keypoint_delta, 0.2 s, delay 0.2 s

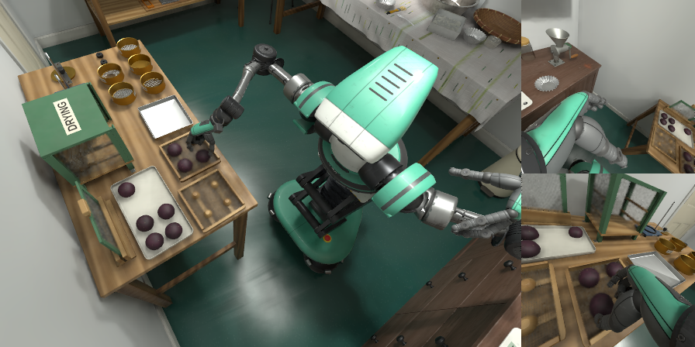R -159 846 584, -6 95 -31, -98 0 19, 38, tips 15 10 124, 15 83 125, 6 44 74, -10 40 65, -21 39 58. L 430 459 226, -73 63 26, 13 -24 96, 96, tips 15 12 123, 21 -106 124, 4 -106 125, -13 -107 122, -28 -104 102. Base. Camera 891, 7 86 50, 100 -8 0

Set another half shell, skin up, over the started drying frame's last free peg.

R436476460495500502504500500t500500500i500499500m500500500r500500501l500500500 L500500500 B500500500
